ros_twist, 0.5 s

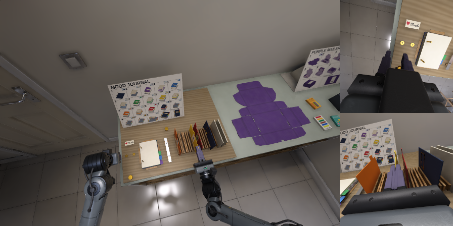R 413 -155 912, 98 21 0, 21 -98 0, 0. L 354 279 946, 25 5 -97, 21 -98 0, 30. Base. Head 0 62. Camera 224 0 1688, 47 0 -88, 0 -100 0

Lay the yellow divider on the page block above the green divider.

right_twist: {linear: {x: -0.001, y: 0.002, z: 0.193}, angular: {x: 0.02, y: 0.01, z: 0.00}}
right_gripper: {position: 0.000}
left_twist: {linear: {x: 0.000, y: 0.000, z: 0.000}, angular: {x: 0.00, y: 0.00, z: 0.00}}
left_gripper: {position: 0.030}
cmd_vel: {linear: {x: 0.000, y: 0.000}, angular: {z: 0.000}}
head: {pan: 0.00, tilt: 0.00}
